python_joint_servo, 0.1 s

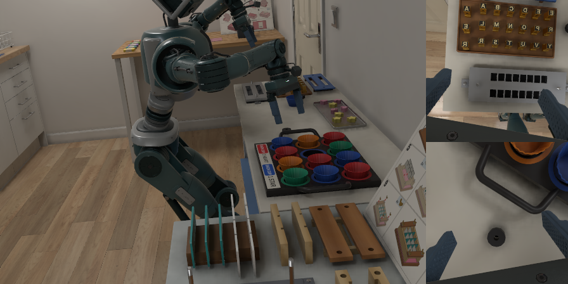R joints 107 72 -102 127 -98 93 -81, 386 -326 931, 18 -19 -97, -71 -70 1, 108. L joints 122 83 -84 134 -76 98 -136, 336 299 1069, 37 -6 -93, -16 -99 1, 110. Torso joints 326. Base. Camera 174 -1753 1403, -3 94 -35, 100 -1 -10
right.servo_j([1.863, 1.264, -1.780, 2.224, -1.718, 1.624, -1.409])
right.gripper.move(0.108)
left.servo_j([2.131, 1.442, -1.470, 2.335, -1.320, 1.703, -2.366])
left.gripper.move(0.110)
torso.move(0.326)
base.move(0.000, 0.000, 0.000)

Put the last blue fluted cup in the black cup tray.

right.servo_j([1.829, 1.102, -1.746, 2.177, -1.652, 1.610, -1.289])
